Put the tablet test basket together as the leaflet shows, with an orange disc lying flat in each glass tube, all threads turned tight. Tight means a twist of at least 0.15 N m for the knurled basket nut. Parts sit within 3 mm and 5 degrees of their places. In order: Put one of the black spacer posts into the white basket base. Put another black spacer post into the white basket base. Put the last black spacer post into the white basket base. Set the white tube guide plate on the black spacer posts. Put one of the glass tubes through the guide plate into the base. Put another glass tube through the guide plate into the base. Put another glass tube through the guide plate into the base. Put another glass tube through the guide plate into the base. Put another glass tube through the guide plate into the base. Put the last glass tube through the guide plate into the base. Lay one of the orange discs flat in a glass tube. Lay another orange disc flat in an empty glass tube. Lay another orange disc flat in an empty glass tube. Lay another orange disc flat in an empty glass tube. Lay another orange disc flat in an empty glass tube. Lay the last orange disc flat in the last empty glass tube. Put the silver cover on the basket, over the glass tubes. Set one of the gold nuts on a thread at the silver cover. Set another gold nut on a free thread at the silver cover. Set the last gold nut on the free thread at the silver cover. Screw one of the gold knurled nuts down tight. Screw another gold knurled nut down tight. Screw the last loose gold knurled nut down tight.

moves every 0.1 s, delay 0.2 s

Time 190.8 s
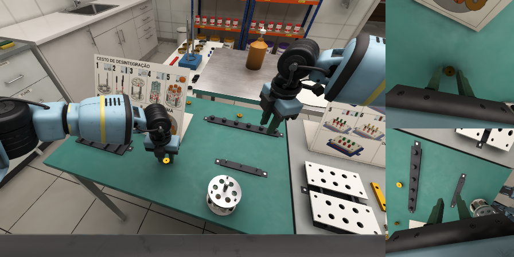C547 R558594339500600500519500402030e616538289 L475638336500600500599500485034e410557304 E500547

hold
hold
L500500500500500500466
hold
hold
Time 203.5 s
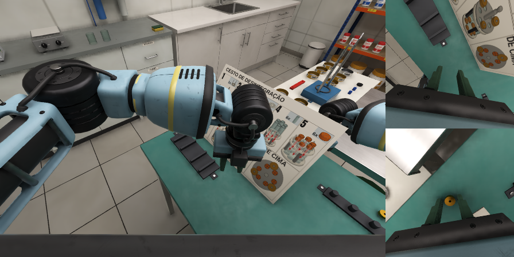C547 R611638346500600500511500401036e628557276 L527605309500600500599500487036e449542308 E500547

R500500500
hold
R500494500
R500483499e503489498
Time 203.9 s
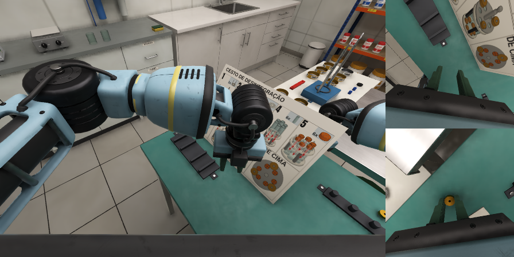C547 R611638346500600500511500401023e628557275 L527605309500600500599500487036e449542308 E500547

R501469497
R501458493
R502453489
R502451489
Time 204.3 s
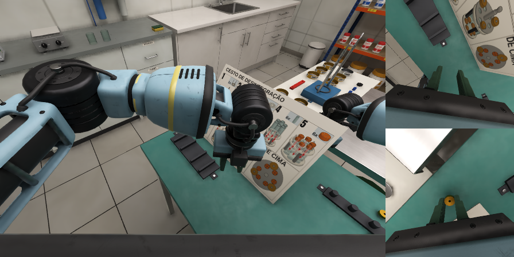C547 R611630345500600500511500401023e630553274 L527605309500600500599500487036e449542308 E500547

R502458491
R502470494
R501483496
R500493498
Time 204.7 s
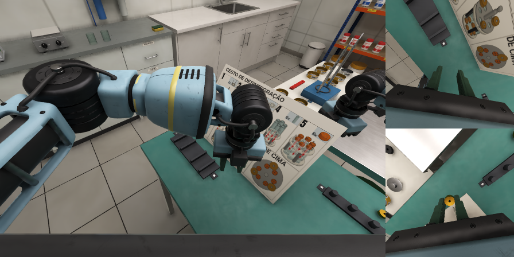C547 R612610341500600501511501401023e635546268 L527605309500600500599500487036e449542309 E500547

hold
hold
hold
B499500498
B499500494
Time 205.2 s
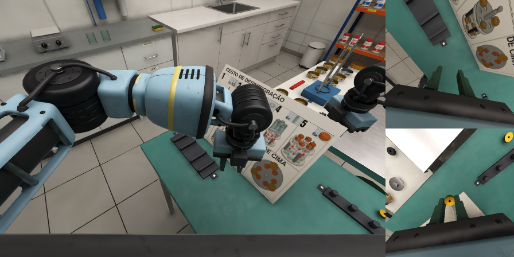C547 R612606339500600500511500401023e635545266 L527605309500600500599500487036e449542309 E500547

B499500488
B499500481
B499500474
B499501468
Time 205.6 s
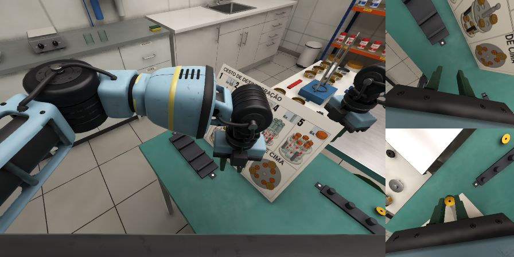C547 R612606340500600500511500401023e635545267 L527605309500600500599500487036e450542309 E500547

B498501462
B498501457
B498500451
B497500446
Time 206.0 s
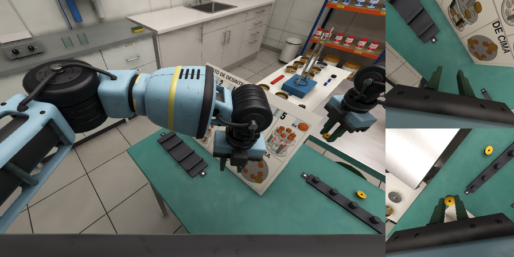C547 R612606339500600500511500401023e635545266 L527605309500600500599500487036e449542308 E500547

B497501441
B497501437
R499499500 B496501432
B496501429
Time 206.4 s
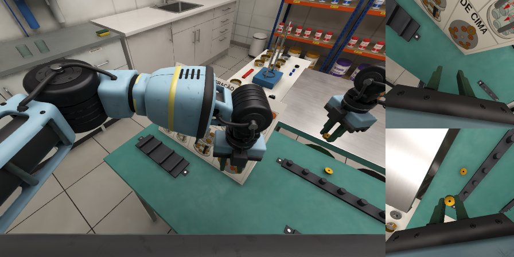C547 R612606339500600500511500401023e635545266 L527605309500600500599500487036e449542308 E500547

B496501425
B496501422
B496501421
B496501419
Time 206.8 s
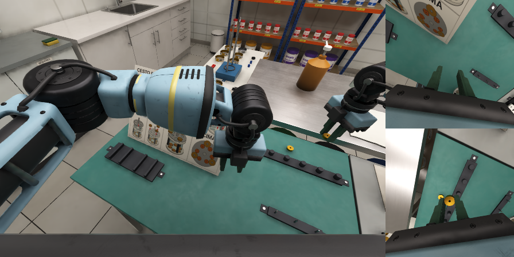C547 R612606340500600500511500401023e635545266 L527605309500600500599500487036e449542308 E500547

B496501418
B496501417
B496501416
B496501417
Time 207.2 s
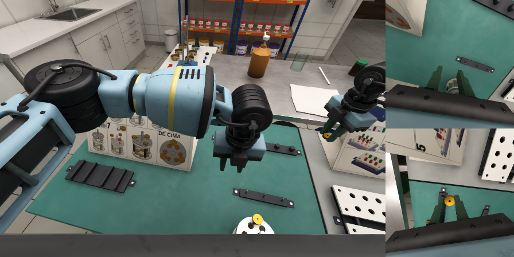C547 R612606340500600500511500401023e635545266 L527605309500600500599500487036e450542308 E500547

B496501418
B496501420
B496501421
B496501424
